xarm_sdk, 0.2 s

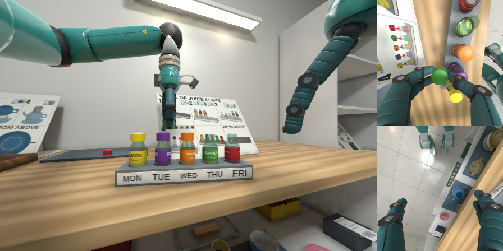R 372 14 130, 0 0 -100, 0 100 0, 126, tips 0 -75 146, 12 74 147, -12 74 147. L 365 353 131, 0 1 -100, -56 -83 -1, 24, tips 0 22 145, 12 -19 147, -12 -20 146. Base. Head 46 0. Camera 159 64 125, 70 72 0, 72 -70 0
right.set_servo_cartesian([371.5, 13.8, 129.6, -180.0, 0.1, 180.0])
right.set_gripper_position(850)
right.move_thumb(0.0, -74.9, 145.6)
right.move_index(11.5, 73.6, 146.7)
right.move_middle(-11.5, 73.6, 146.7)
left.set_servo_cartesian([365.1, 352.9, 131.5, -179.6, 0.2, -33.9])
left.set_gripper_position(163)
left.move_thumb(0.0, 21.8, 145.3)
left.move_index(11.5, -18.8, 146.8)
left.move_middle(-11.5, -20.2, 146.2)
base.move(0.0, 0.0, 0.0)
head.move(45.8, 0.0)

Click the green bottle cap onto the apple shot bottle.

right.set_servo_cartesian([371.4, 13.9, 129.7, -180.0, 0.1, 180.0])
left.set_servo_cartesian([389.0, 307.2, 138.5, -179.6, 0.2, -35.4])
left.set_gripper_position(63)
left.move_thumb(0.0, 14.0, 143.1)
left.move_index(11.5, -12.1, 144.9)
left.move_middle(-11.5, -14.4, 144.5)
base.move(0.0, 0.1, 0.0)
